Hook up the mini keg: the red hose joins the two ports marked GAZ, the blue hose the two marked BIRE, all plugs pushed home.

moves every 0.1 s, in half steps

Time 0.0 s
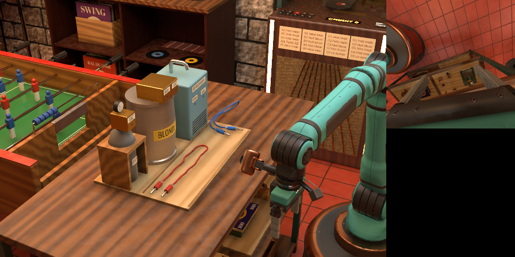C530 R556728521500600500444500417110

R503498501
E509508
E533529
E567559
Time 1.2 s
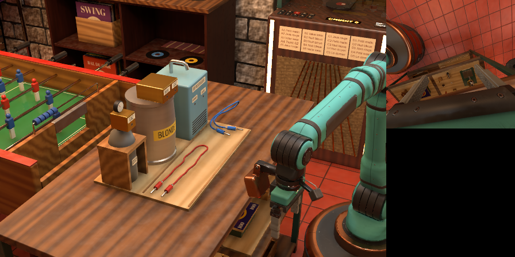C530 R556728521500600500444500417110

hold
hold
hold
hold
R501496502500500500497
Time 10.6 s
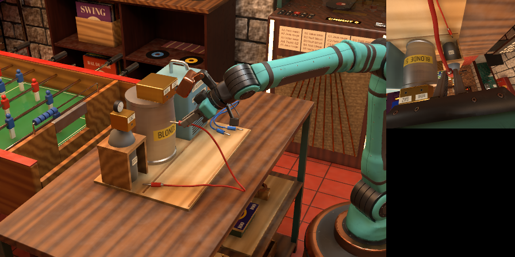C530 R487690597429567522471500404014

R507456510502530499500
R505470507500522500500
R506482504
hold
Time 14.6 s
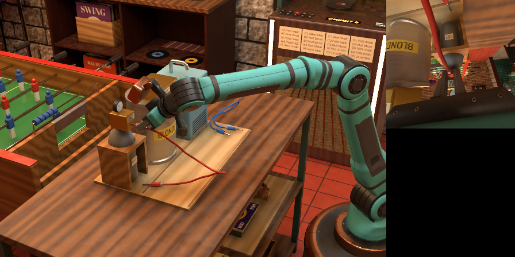C530 R453697603435565540456510411014

R479500512488500508500
R487500509469500518500
R486500512461500524500
R486500512461500524500
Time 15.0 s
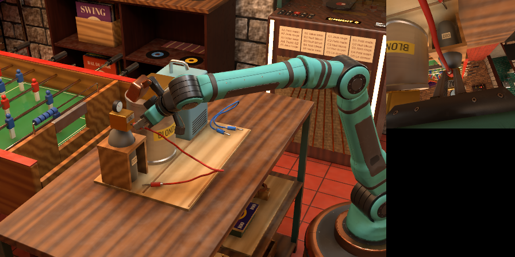C530 R451697603434566536455504411014

R484500512464500522500
R486500512484500513500
R487500511504500500500
R488500508522502491500
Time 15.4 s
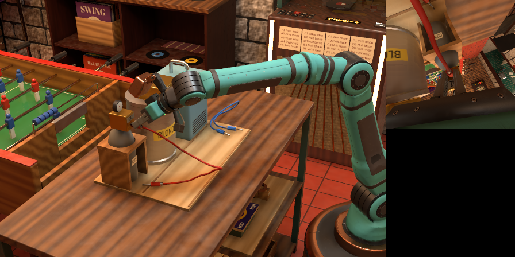C530 R449697605428565525456486411014

R492500506528502489500
R503500501521500489500
R512498496
R513498496504500496500
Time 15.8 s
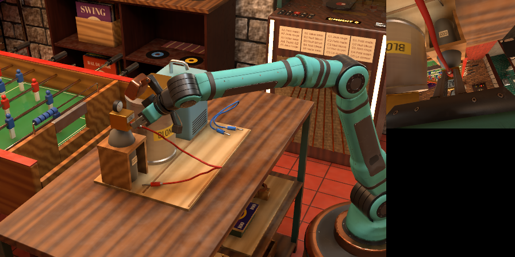C530 R449697605432566533455499411014

hold
hold
hold
hold
hold
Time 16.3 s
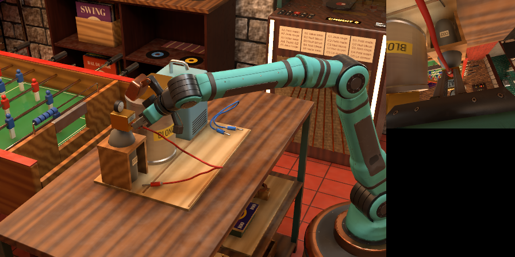C530 R450697604433566534455501411014

R504496500
R501496502499500498518
hold
hold
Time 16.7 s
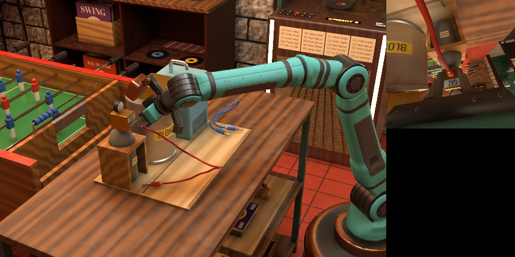C530 R450697604433566534455501411032

hold
R504496500
R510490497
R521482492
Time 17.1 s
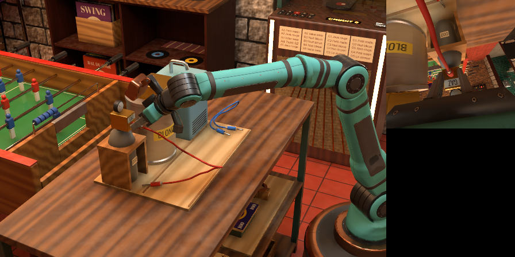C530 R450696604433566534455501411032

R540468487
R559458484498498501500
R583462487497494499500
R600474499497488499500
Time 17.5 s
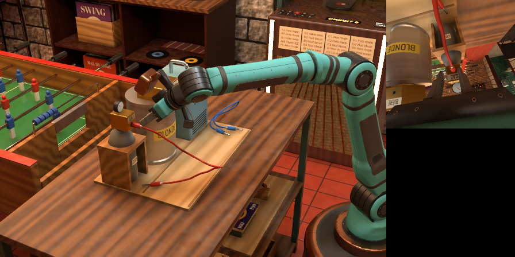C530 R459691602433567532457500410032

R615492513498484496500
R624506524497480495500
R619514527498480495500
R605514524498482494500
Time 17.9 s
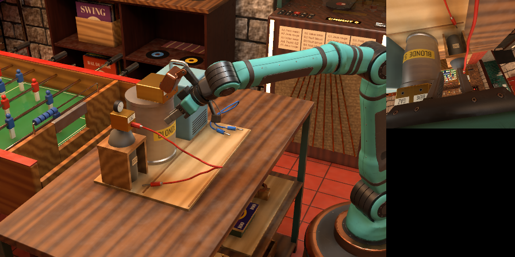C530 R478692605431568524467500406032

R580512519499488496500
R555508513499492496500
R532504509
hold
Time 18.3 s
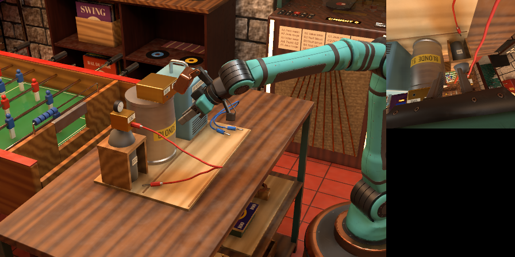C530 R486694607431570521471500404032

hold
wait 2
R499508498499496498500
R493522496499492496500
R483550491498484492500
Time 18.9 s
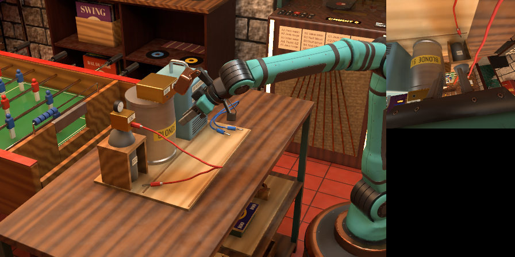C530 R486695607432571520473500404032

R473576487497478490500
R465598484497474488500
R461608482498474490500
R458614482498476490500
